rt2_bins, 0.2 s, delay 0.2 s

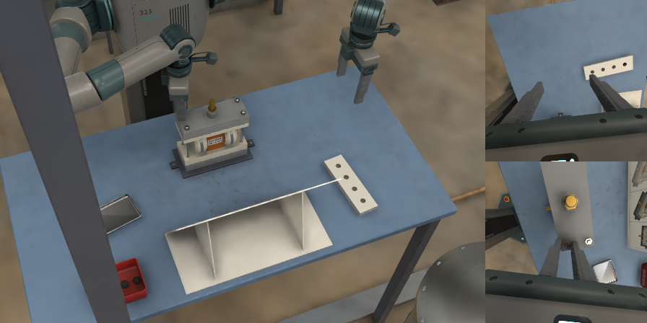R 432 -60 1082, 0 0 -100, 93 -37 0, 22. L 538 399 1119, 0 0 -100, 100 -3 0, 98. Base. Camera 1532 -394 2420, -53 26 -81, 39 92 3

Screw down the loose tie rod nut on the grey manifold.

0 128 128 128 128 128 128 243 128 128 128 128 128 128 60 128 128 128
